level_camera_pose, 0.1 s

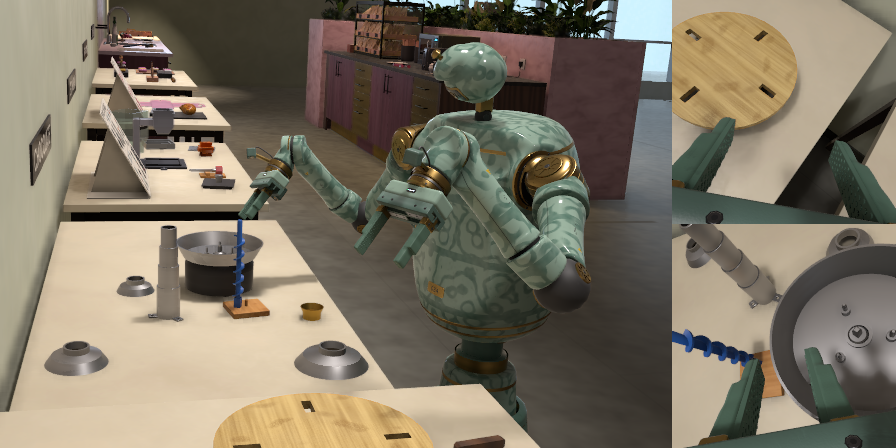R -194 500 2041, -50 71 -49, -46 26 85, 35. L 91 360 1261, -52 71 -47, -67 0 75, 78. Base. Camera 708, 1 24 97, 100 -5 0
R452625760450571451454526585035 L523590565448571453433500575078 B500500500

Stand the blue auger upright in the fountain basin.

R453622751452570448442519579039
